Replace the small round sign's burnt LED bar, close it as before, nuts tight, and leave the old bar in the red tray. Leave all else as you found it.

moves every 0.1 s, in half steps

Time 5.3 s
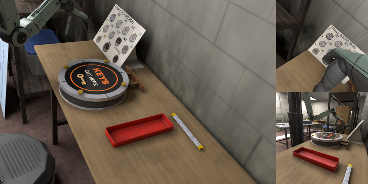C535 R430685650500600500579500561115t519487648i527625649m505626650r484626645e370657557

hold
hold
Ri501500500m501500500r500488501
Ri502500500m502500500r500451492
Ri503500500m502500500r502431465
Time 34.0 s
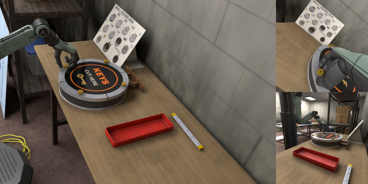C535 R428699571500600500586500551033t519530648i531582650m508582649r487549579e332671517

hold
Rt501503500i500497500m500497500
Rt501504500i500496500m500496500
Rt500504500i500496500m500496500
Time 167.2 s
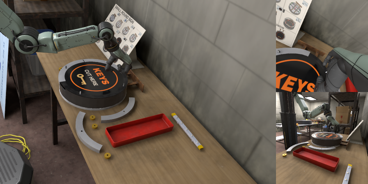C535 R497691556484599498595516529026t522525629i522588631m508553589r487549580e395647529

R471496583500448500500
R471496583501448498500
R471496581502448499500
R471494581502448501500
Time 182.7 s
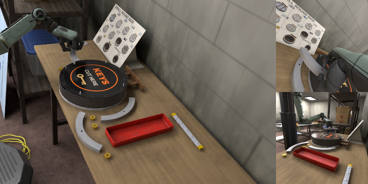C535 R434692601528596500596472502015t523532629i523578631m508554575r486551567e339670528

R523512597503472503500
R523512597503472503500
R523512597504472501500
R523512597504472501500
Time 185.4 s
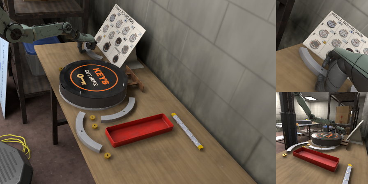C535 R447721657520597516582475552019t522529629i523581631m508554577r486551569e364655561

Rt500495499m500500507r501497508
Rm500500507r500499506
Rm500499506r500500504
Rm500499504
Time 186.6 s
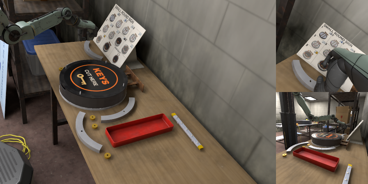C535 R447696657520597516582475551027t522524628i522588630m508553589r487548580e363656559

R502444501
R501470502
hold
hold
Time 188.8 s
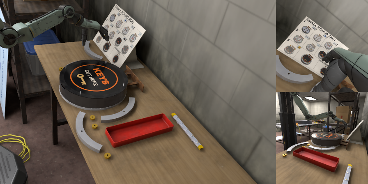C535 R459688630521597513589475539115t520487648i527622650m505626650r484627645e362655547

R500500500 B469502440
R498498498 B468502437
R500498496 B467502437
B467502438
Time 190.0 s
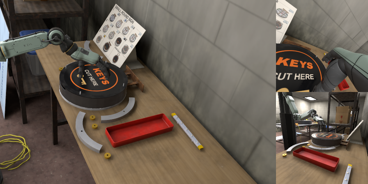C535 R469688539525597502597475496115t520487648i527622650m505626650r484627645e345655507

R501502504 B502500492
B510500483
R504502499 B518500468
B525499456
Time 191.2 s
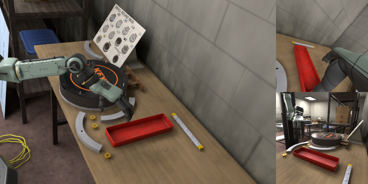C535 R500689476524597495591476467115t520487648i527622650m505626650r484627645e372655483

hold
hold
hold
hold
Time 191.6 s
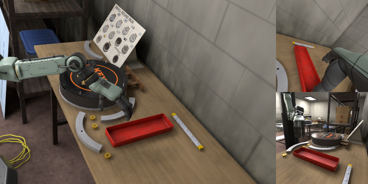C535 R499688477524597494591475467115t520487648i527622650m505626650r484627645e372655484

hold
hold
hold
E507500
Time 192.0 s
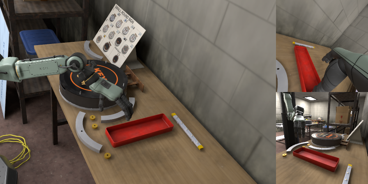C535 R500688478524597494591475468115t520487648i527622650m505626650r484627645e372655484

E527500
E557500
E590500
E618500
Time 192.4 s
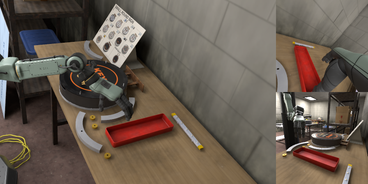C535 R500688477524597494591475468115t520487648i527622650m505626650r484627645e372655484

E638500
E647500
E644500
E629500
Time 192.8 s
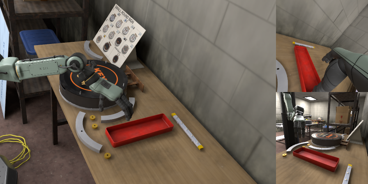C535 R500688477524597494591475468115t520487648i527622650m505626650r484627645e372655484

E605500
E572500
hold
hold
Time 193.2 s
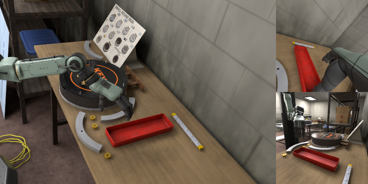C535 R500688477524597494591475468115t520487648i527622650m505626650r484627645e372655484

hold
hold
hold
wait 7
R493500507493494503500t499508501i500499500m500497500r500497500
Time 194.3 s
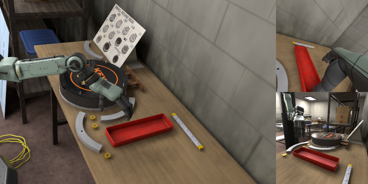C535 R500688477524597494591475468115t520487648i527622650m505626650r484627645e372655484

R483500515487484505500t499511501i500495500m500493500r500493500
R466502528476472510500t500512501i500493499m500491500r500491500
R452502538465460515500t500511500i501496498m500490500r500490500
R444502544457452517500t500506500i501497498m500490500r500490500
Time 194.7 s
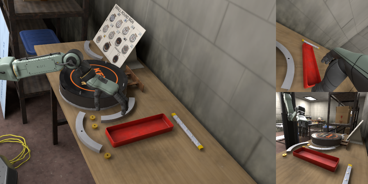C535 R493689483520596481597478491092t520502649i527611651m505616650r484616645e367658485

R440500546453448519500t500504500i500496499m500489500r500489500
R437500547453446519500t500504500i500496500m500495500r500495500
R436498544453444519500i500495500m500496500r500496500
R437494539454444517500t500501500i500499500m500499500
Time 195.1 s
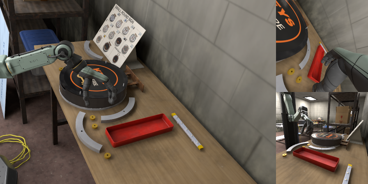C535 R479688491521587456593496536080t519507649i527607650m505606650r484607645e359662489

R436492537454444517500t500507500i500496500m500497500
R438492535454444515500t500501500i500498500m500499500
R440488534455442513500t500505500i500496500m500498500
R440486532455442513500t500497500i500500499m499500500
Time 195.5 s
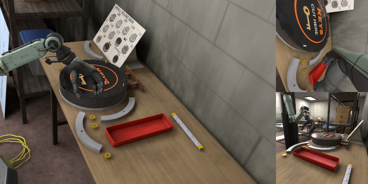C535 R466685499536571440569523569074t520511649i527604650m505604650r484605645e350665490

R441484530456442511500i500501500m500501500
R441484530456440511500m500501500
R442482528457440510500
R445480528458440508500
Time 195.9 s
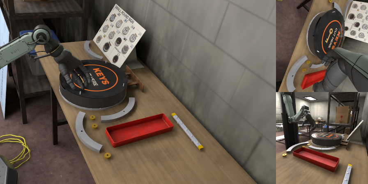C535 R454680505560554441531553579077t519508649i527605650m505605650r484605645e341668490

R445480528458440508500
R442480528459440506500
R442478528461440505500
R443478527460440502500
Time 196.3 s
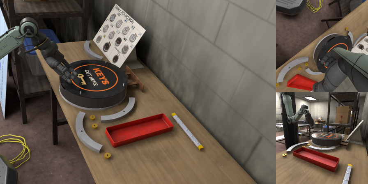C535 R442675513582541460494576565077t519508649i527605650m505605650r484605645e333669489

R443478527460438502500
R442480528463438501500
R440480527463438501500
R440480524464438500500
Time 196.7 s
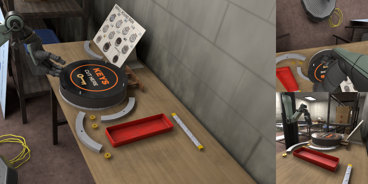C535 R430670520594534492470590531077t519508649i527605650m505605650r484605645e324670486

R441484525467440499500
R445504523468444500500
R452530521471450500500
R472564512482470498500
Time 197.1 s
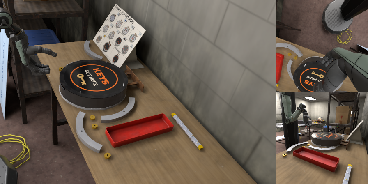C535 R418671526591535524465594494077t519508649i527605650m505605650r484605645e316671481

R491592506
R505600503
R513594506
R522564510
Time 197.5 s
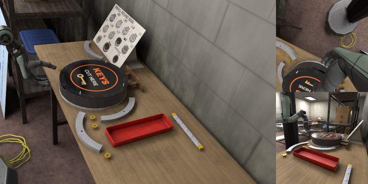C535 R417689528590535527467594490077t519508649i527605650m505605650r484605645e308670475

R529532515
R522512510
hold
hold
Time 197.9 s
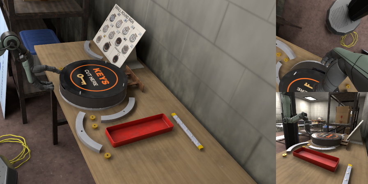C535 R422696530590535527467594490077t519508649i527605650m505605650r484605645e311670477

R498498499
hold
hold
R527500514
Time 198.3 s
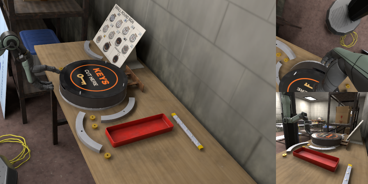C535 R422696530590535527466594490077t519508649i527605650m505605650r484605645e311670477

R548498525
R546496524
R532496517
R523492513
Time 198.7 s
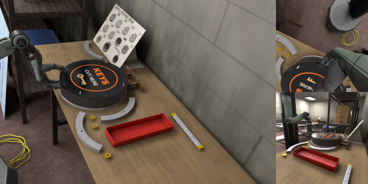C535 R430695535590535527466594490077t519508649i527605650m505605650r484605645e319671483

R518490510
R521488512m500498500
R521490512i500499500r500497500
R519490511m500498500
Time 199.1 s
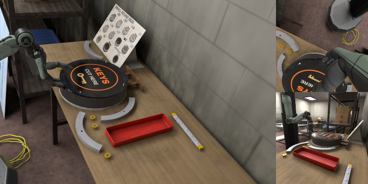C535 R435693537590535527466594490078t519508649i527605650m505605650r484606645e324670486

R516488508m500498500
R516486508r499497500
R514484507i500498500
R514482507
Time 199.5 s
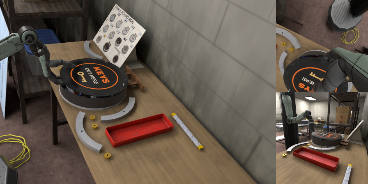C535 R438691539590535527466594490077t519508649i527605650m505604650r483604645e328670488

R514480507
R509488504i500498500m500501500
Rm500501500r501499500
Rr501500500
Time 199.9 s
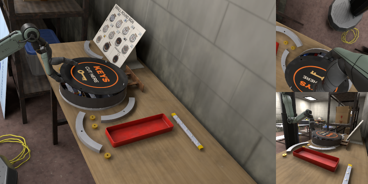C535 R440688540590535527466594490077t519508649i527604650m505604650r484604645e330670490

hold
Rt500501500m500498500r500499500
R500500500501500498500t500504500m500495500
R497500501501500496500i500499500m500495500r500499500
R497500501501500496500t500504500m500499500
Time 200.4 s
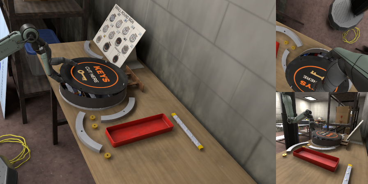C535 R440688540590533527468594490072t520511649i527604650m505601650r484603645e329670489

R497500501502500494500t500504500m500501500
Rt500504500
R498500499503500495500t500504500
R498498499502500494500t500504500
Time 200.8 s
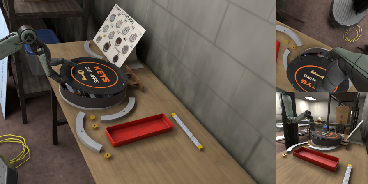C535 R440688540592529527472596492068t520516649i527604650m505603650r484604645e327670488

R497498501502500494500
R497500501502500494500t500503500
Rt500503500
R500500500502500497500
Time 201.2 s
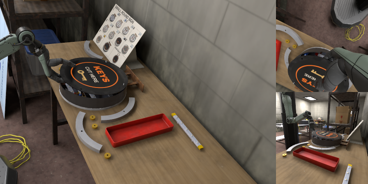C535 R439688540593526527476597492065t520520649i527604650m505603650r484604645e325670486

R500500500502500494500t500503500
R498500499502500494500
R497500501503500495500t499502500
R498500499502500494500t499502500
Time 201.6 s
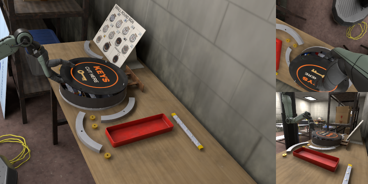C535 R439688540594522528479598494063t520522649i527604650m505603650r484604645e322671485

R498502499502500494500t500502500
R500500500502500494500t500502500
R500500500502500494500t500502500
R499502502503500495500t500502500
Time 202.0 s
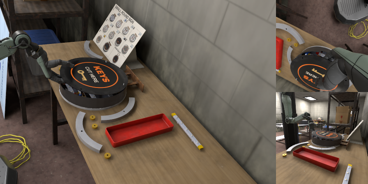C535 R439688540594517528484599495060t519524649i527604650m505603650r484604645e320671484

R499502502503500495500t500502500
R500500500502500494500t500502500
R500500500502500494500t500502500
R500500500501500496500t500502500
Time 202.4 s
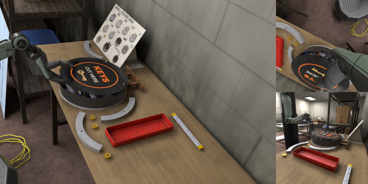C535 R439688540595512528488599496058t520526649i527604650m505604650r484604645e318671482

R500500500501500496500t500502500
R500500500502500494500t500502500
R500502500502500494500
R500502500503500495500t500502500
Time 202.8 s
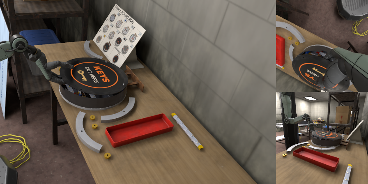C535 R439689540595508528492600497056t520528649i527604650m505604650r484604645e317671481

R500500500503500495500
Rt500502500m500499500
hold
Rt499502500
Rt499502500
Rt500502500
Rt500502500
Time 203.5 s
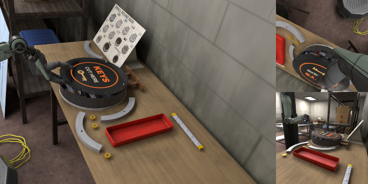C535 R439688540596507529494600498052t519533649i527604650m505604650r484604645e316671481

Rt500502500
Rt500502500
Rt500502500
Rt500502500
Rt500502500
Rt500502500
hold
Rt500501500
Rt500501500
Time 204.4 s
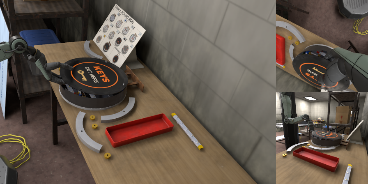C535 R439688540596507529494600498047t520538649i527604650m505604650r484604645e316671481

hold
Rt499501500
hold
Rt500501500
Rt500502500
hold
Rt500502500
Rt500502500
Rt500502500
Rt500502500
Rt500502500
Rt500502500
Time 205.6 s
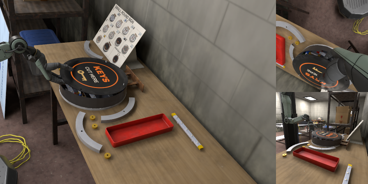C535 R439688540596507529494600498042t520542649i527604650m505604650r484604645e316671481

Rt500502500
Rt500502500
Rt500502500
Rt500502500
Rt499503500
hold
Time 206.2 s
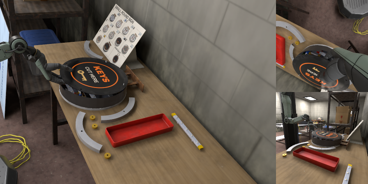C535 R439688540596507529494600498037t519547649i527604650m505604650r484604645e316671481

Rt500503500
Rt500500499i500499501r500499500
Rt501510495i500492500m500496499r500498500
Rt503526488i500481499m500490499r500496500
Rt506540477i499471496m500485498r500493500
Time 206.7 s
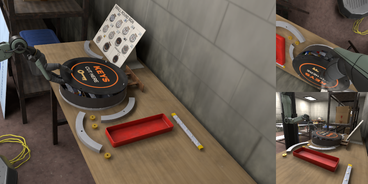C535 R439688540596507529494600498027t520555646i527600650m505601650r484603645e316671481

Rt506534477i499473495m500487498r500492500
Rt504524485i500476494m500488498r500492499
Rt504522486i500475493m501489497r500492499
R499490502501500496500t504523485i500474493m501489497r500493499
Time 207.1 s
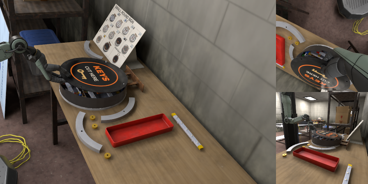C535 R439689540596507528493600498000t522574638i527590649m505592649r484593645e316671481

R502480501500500490500t504525484i499473493m500488497
R502474501498500489500t504526483i499472492m500487497r500494500
R502470501499500487500t504527481i499470491
R503466502501498488500
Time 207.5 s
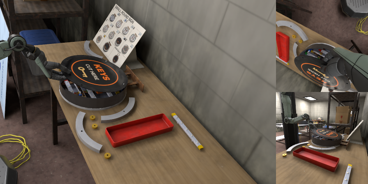C535 R439683540596501528500600496000t522574640i527591650m505592649r484591645e316671480

R503466502499498487500t505528479m501486496r501494499
R502464501500500486500
R500464500504500483500
R495474497507498476500t505530477m500487496r500495499
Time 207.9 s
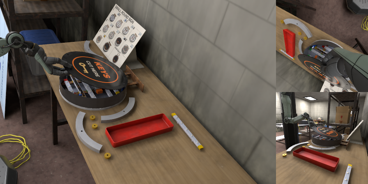C535 R440676541595493529508600496000t522572642i526591650m505592649r484590645e315671480

R487492494509498470500
R486502493511498469500t505532476
R486506493511498473500
R489506498507498483500
